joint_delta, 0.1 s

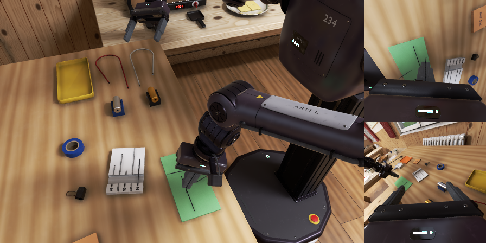R joints -11 61 35 111 -69 20 -106, 493 -326 231, 59 68 -43, 63 -73 -27, 110. L joints 104 37 -112 108 -63 -11 -134, 524 121 73, 33 -6 -94, 86 -38 33, 0. Torso joints 671. Camera 669 459 709, -25 -63 -74, -93 38 -1

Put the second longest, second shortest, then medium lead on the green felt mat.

R500501499499501500500500 L502561488574498475500500
